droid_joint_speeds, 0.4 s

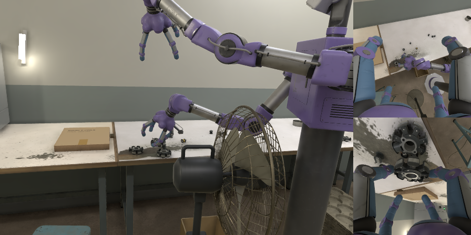R joints 27 -4 80 10 -88 -7, 774 -271 867, 54 -18 -82, 73 58 35, 109, tips 0 -73 179, 64 7 179, 0 55 178, -55 0 178. L joints 92 -18 34 92 -136 141, 717 -135 1367, -1 -66 -75, -60 -60 53, 195, tips 0 110 179, 110 0 179, 0 -110 179, -110 0 179. Camera 418 1075 1342, 16 -96 -25, -98 -18 5

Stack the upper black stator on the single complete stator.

[-0.27, -0.05, 0.20, -0.15, 0.11, -0.04, 0.56, 0.000, 0.009, -0.002, -0.023, 0.010, -0.006, 0.000, -0.022, -0.006, 0.022, 0.000, -0.006, -0.08, -0.08, -0.02, 0.08, 0.08, 0.15, 0.00, 0.000, 0.000, 0.000, 0.000, 0.000, 0.000, 0.000, 0.000, 0.000, 0.000, 0.000, 0.000]
